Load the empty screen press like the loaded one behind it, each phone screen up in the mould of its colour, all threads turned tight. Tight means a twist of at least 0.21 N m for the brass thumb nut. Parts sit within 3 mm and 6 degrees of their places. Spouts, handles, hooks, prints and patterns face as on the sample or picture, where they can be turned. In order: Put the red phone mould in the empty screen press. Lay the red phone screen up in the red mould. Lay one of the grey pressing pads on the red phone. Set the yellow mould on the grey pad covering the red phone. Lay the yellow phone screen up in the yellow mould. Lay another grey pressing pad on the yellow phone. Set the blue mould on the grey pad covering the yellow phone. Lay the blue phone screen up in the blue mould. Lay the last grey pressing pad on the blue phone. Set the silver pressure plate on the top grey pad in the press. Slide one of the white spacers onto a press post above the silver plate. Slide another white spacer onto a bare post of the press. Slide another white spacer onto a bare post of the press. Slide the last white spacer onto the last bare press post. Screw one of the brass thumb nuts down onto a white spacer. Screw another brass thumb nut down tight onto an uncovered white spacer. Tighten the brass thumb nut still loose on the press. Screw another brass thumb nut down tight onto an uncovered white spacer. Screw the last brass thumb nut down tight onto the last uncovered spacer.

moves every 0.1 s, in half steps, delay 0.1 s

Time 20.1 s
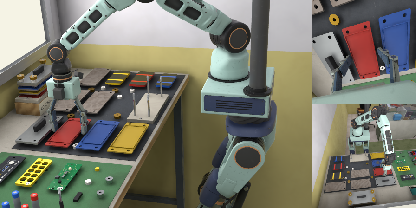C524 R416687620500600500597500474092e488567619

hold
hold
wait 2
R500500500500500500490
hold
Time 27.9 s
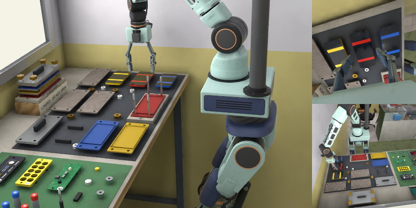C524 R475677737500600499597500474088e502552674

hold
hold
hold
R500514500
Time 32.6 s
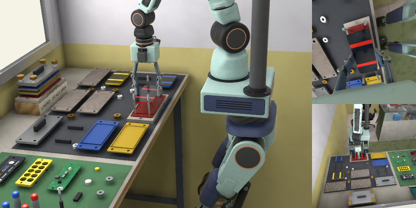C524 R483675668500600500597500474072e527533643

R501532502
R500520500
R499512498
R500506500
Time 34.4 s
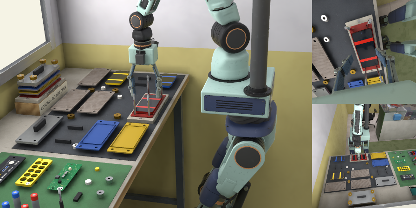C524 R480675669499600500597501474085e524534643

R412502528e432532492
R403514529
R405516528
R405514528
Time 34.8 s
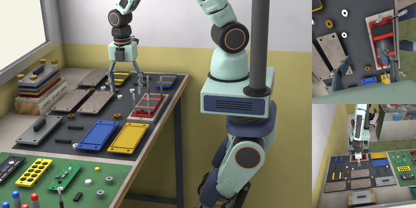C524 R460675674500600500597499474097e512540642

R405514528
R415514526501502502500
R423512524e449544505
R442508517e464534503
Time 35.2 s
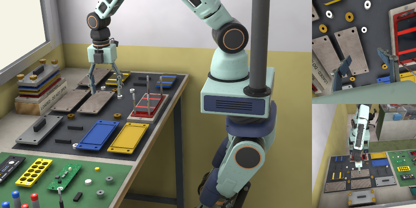C524 R441678680501600500596499474097e498550644

R462506511e477522505
R479502508
R486502504
R492500502
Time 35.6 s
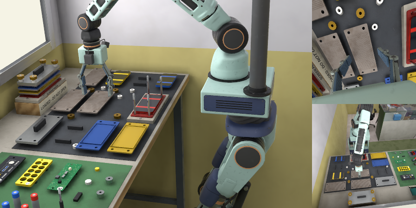C524 R434680682501600500596499474097e492556645

R497500502
R498500501
hold
hold
R500516500
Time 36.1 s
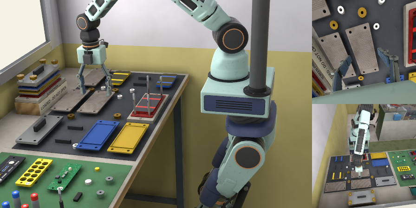C524 R432680683500600500596500474097e491556645

R500530500500498500500
R500532500
R500524500
R500516500
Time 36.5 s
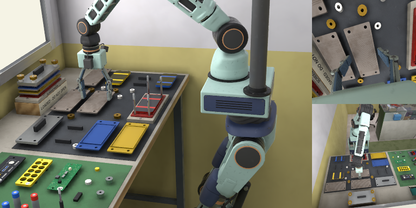C524 R432684683500600500597500474097e489558646

R500510500
hold
hold
R500500500500500500480
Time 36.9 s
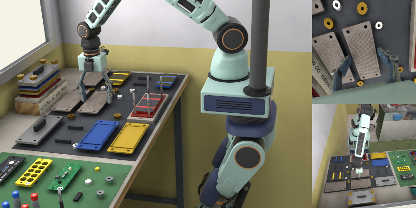C524 R432687683500600500597500474097e488560647

hold
hold
hold
hold
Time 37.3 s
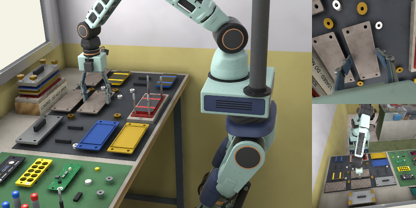C524 R432687683500600500597500474083e488560647

hold
hold
R500500500500500500490
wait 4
R502480499
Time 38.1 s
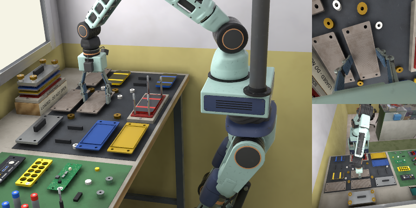C524 R432687683500600500597500474083e488560647

R506458499
R516434495
R531420493e551450483
R553424486e563444480
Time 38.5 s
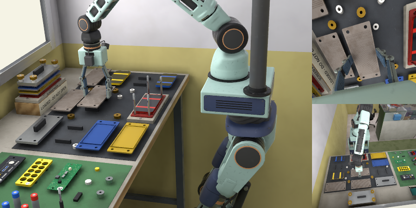C524 R434679682500600500597500474083e493555646

R572440479e572444484
R584460476e575446489
R592474474e577452492
R595484475e578458497
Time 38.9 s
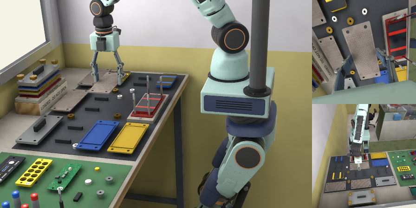C524 R446666679499600500597501474083e509542642

R596486474e583460501
R596488474
R595490475
R578496478
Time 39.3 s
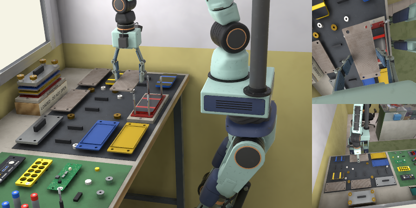C524 R469662673499600500597501474083e528533642

R562502483
R536506490
R518508496
R506506499
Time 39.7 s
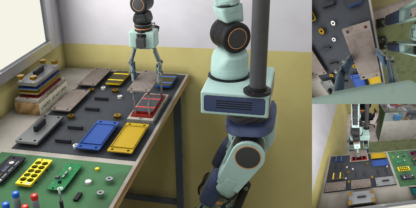C524 R483662669500600500597500474083e540529646

hold
hold
hold
R500506500
R500514500
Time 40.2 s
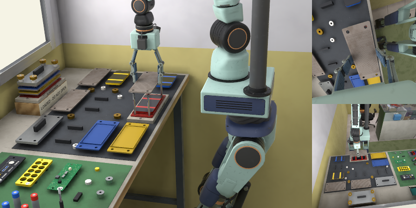C524 R484663669500600500597500474083e540529646

R500518500
R500520500
R500538500
R500556500
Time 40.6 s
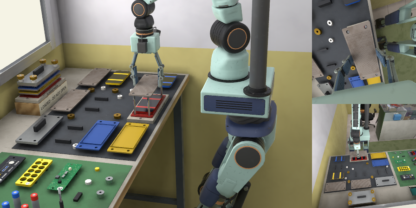C524 R484667669500600500597500474083e536530644

R500564500
R500558500
R501542502
R500524500e474512500
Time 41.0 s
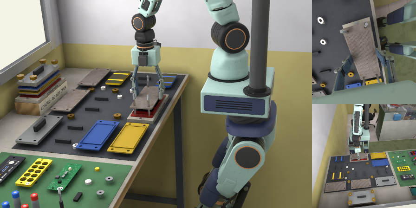C524 R484680669501600500597500474083e522535643

R502514499
R500508500
hold
hold
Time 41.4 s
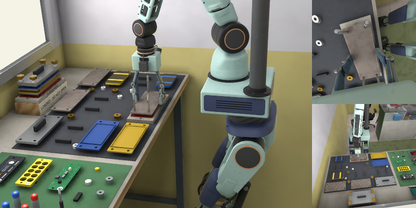C524 R484684669500600500597500474083e518537644

R500500500500500500514
hold
hold
hold
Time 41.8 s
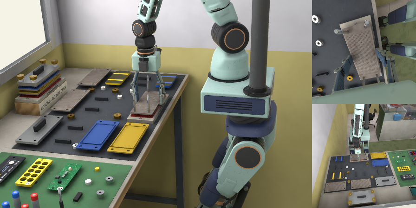C524 R484684669501600500597499474089e517537643

hold
hold
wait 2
R500480500
R499456498
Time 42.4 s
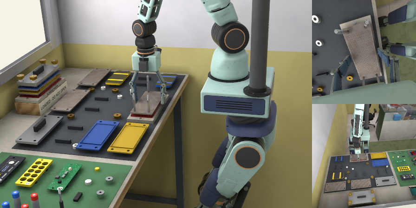C524 R484684669501600500597499474097e517537643

R498430489
R494414478
R488420453500500500500
R483440431
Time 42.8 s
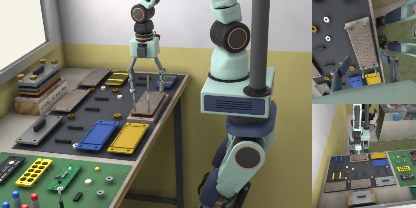C524 R483670667500600500597500474097e533531643

R477466413
R474490404
R473504399
R475508398498500501500
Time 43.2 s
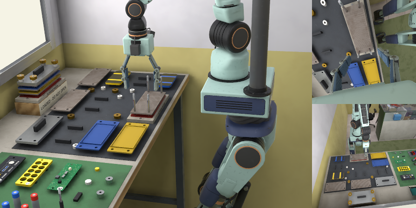C524 R479661649500600501597500474097e541529642

R475510398
R476510400
R474516401e472516447
R475524405
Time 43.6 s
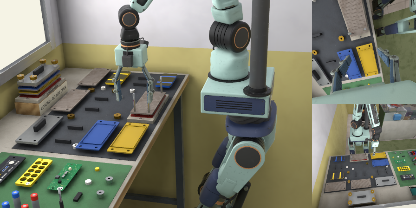C524 R473664624500600501597500474097e535531634

R479542417
R485554441
R491550466
R495540484
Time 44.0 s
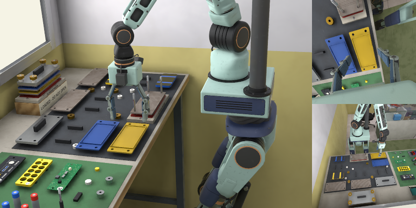C524 R469672608500600501597500474097e527537621

R498526497
R500516500
R501510502
hold
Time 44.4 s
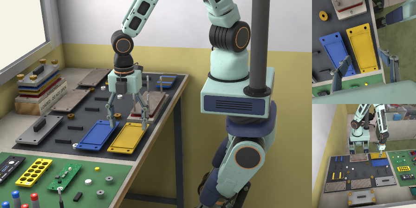C524 R469679606500600500597500474097e522540617

R500502500
hold
R500500500
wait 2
R500516500
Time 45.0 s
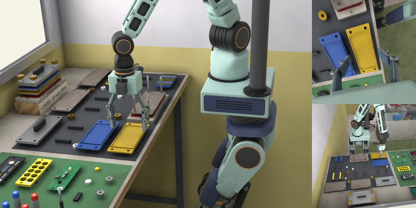C524 R469679606500600500597500474097e522540617

R500532500
R500534500
R501526497
R500516500
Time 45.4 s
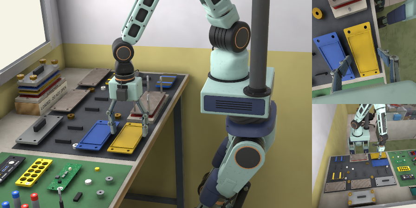C524 R469685606500600500597500474097e518542616

R500510500
hold
hold
R500500500500500500479
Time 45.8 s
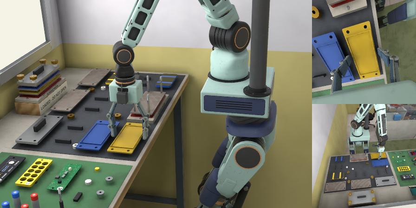C524 R469687606500600500597500474097e517544615

hold
hold
hold
hold
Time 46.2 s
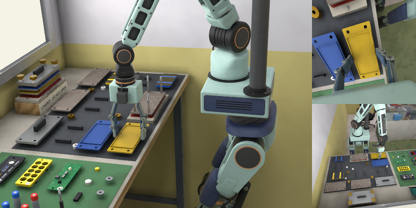C524 R469687606500600500597500474084e517544615

hold
hold
R500500500500500500490
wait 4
R500478500
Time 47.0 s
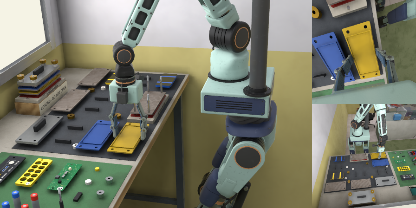C524 R469687606500600500597500474083e517544615

R500452500
R501424502e551468522
R502406511e561462535
R507402531e563460553
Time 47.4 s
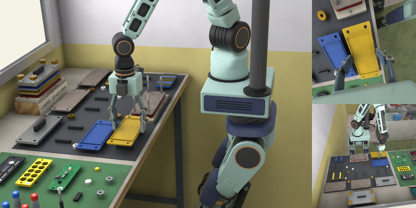C524 R469680606500600500597500474083e523539618

R515416554
R521446576
R524472596
R525494602
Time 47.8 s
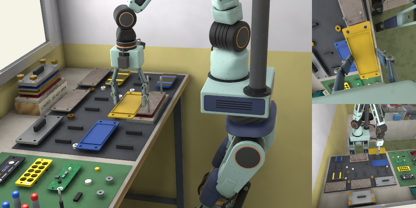C524 R472660617499600500597501474083e536531631

R525506602
R525510606
R526508604
R525508602
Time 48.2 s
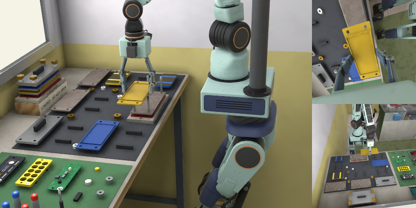C524 R476660637500600499597500474083e541529640

R527508601
R522508590
R519506573
R510504548
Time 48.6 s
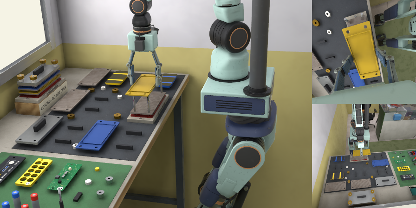C524 R482662662499600499597500474083e542529645

R506502529502500499500
hold
hold
R500500500
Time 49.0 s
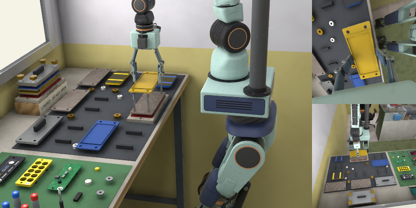C524 R484662669500600500597500474083e541529646

hold
R500500500
R499504498
R499510498
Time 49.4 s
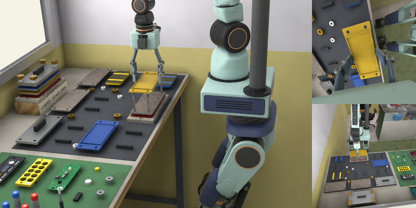C524 R484663669500600500597500474083e540529646

R500516500
R500518500
R500532500e462510484
R502550499e442518479
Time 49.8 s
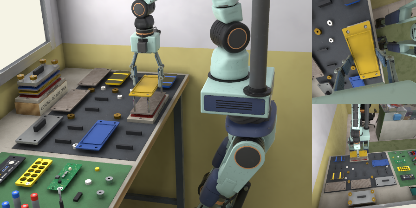C524 R484666669500600500597500474083e537530644

R500558500e435522486
R501556502e440522497
R501542502e455518504
R500526500
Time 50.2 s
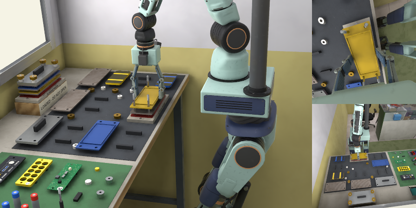C524 R484679669500600500597500474083e523534641

R502514499
R500506500
hold
hold
